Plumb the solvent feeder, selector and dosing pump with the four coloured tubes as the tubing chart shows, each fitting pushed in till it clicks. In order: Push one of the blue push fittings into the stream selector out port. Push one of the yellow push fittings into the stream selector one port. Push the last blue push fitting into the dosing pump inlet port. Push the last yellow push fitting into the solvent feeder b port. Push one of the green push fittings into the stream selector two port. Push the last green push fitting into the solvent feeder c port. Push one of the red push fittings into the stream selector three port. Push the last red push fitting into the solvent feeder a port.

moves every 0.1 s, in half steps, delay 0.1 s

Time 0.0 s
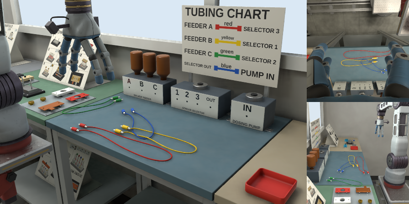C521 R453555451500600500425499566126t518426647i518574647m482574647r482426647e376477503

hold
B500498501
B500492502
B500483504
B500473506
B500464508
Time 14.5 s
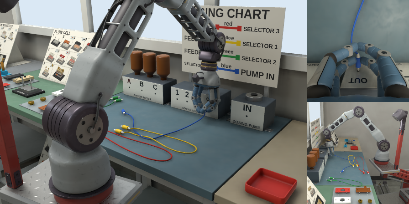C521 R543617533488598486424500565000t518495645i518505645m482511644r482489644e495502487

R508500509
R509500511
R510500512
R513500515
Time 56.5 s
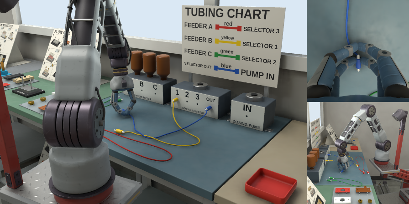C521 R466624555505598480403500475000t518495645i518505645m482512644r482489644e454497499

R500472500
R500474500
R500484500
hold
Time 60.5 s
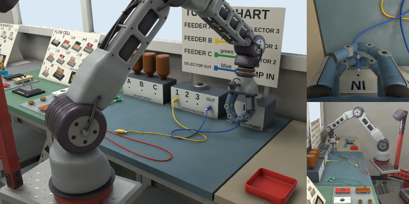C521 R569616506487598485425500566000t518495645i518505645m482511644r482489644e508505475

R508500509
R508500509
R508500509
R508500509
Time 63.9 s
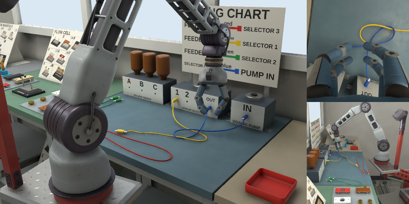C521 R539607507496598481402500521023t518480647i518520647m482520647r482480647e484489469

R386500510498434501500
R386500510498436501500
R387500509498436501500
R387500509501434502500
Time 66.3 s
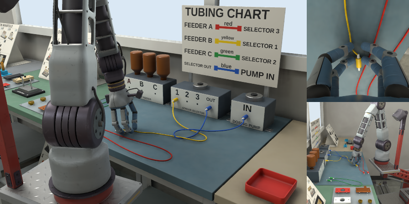C521 R472625513518598493466500406008t518487645i518511645m482513645r482487645e452482470

Rt500497502i500505502m500504502r500496502
R500506500502500499500t500495503i500507504
Rt500499503i500503504
R502506499t500503501
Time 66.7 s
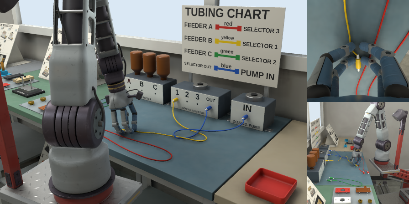C521 R472625513518598494466500406008t518488646i518512646m482513645r482487645e452482470

Rt500505500i500496500
Rt500505500i500495500
Rt500505500i500495500
Rt500501499i500499499m500502501r500498501
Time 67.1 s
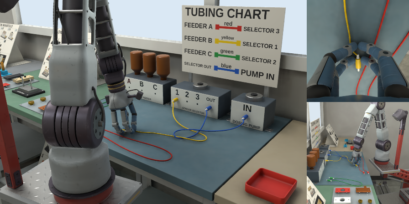C521 R472625513518598494466501406000t518494647i518507647m482513645r482487645e452482470

Rt500506496i500490495m500493498r500508498
R500508500t500515491i500478486m500480491r500520491
R500512500t500523485i500467477m500468482r500532481
R500514500t500524485i500466476m500467481r500533480
hold
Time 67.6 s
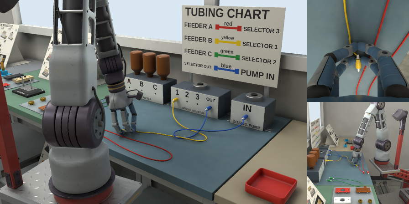C521 R472626513518598494466501406000t518495645i518505645m482512643r482489643e453482470

R502506499i500467477r500532482
R502494499
R502484499
R500474500r500532481
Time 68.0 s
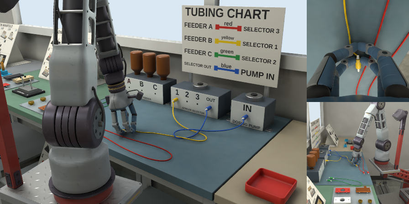C521 R472625513518598494466500406000t518496645i518505645m482511644r482489644e452482469

R500472500m500468481
R500472500
R500478500
hold
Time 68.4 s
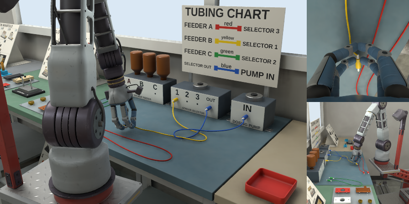C521 R472620513519598494466501406000t518496645i518505645m482511644r482489644e451480463

hold
hold
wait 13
R499486508
R500474518498502501500
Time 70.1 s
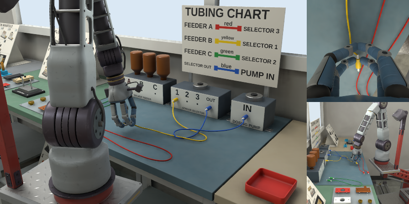C521 R472619513519598494466500406000t518496645i518505645m482511644r482489644e451480463

R498462535500510500500
R497462549500522500500
R494464565500536500500
R495474578498548501500
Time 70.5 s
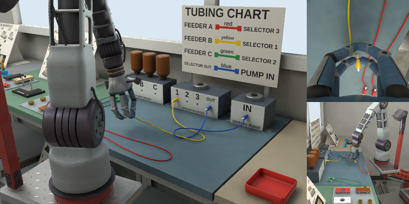C521 R472611521518598492456500410000t518496645i518505645m482511644r482489644e451480464

R493484585500556500500
R492492587500562500500
R492498587500566500500
R492502587500566500500
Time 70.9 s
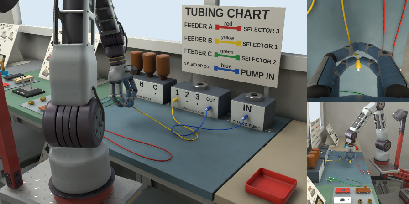C521 R470608537513598485424500434000t518496645i518505645m482511644r482489644e452485479

R491504586500566500500
R492506587500566500500
R494506586501566502500
R494508586501566502500
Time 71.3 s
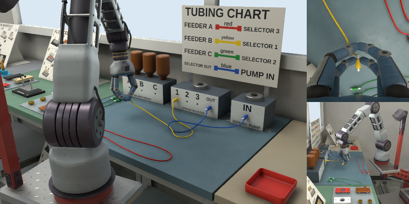C521 R468609555505598480403500476000t518496645i518505645m482511644r482489644e455493494

R497508586502566499500
R500512587500566500500
R505512584501566502500
R511516582501564502500
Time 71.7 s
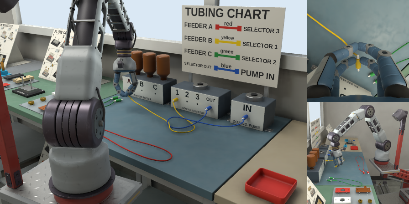C521 R467611572496598479402500522000t518496645i518505645m482511644r482489644e458503506

R515518574502560499500
R517520561502554499500
R516516544501542502500
R514512530501530502500
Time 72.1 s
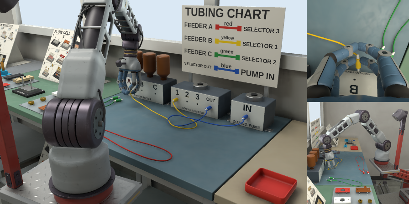C521 R470615587488598483419501559000t518496645i518505645m482511644r482489644e462512515

R507506515500518500500
hold
R500500500
hold
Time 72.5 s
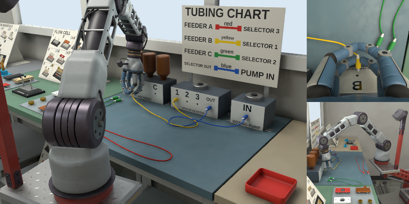C521 R471616590486598484426500567000t518496645i518505645m482511644r482489644e463513516

hold
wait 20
R508500504
R516502507503500500500
R518502509
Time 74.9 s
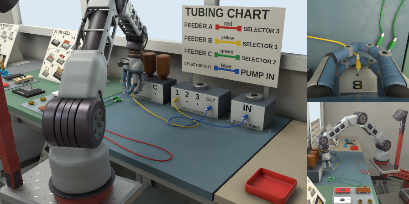C521 R473616590486598485426500567000t518496645i518505645m482511644r482489644e463514516

R511500509
R508500509
R506500508
R508500506
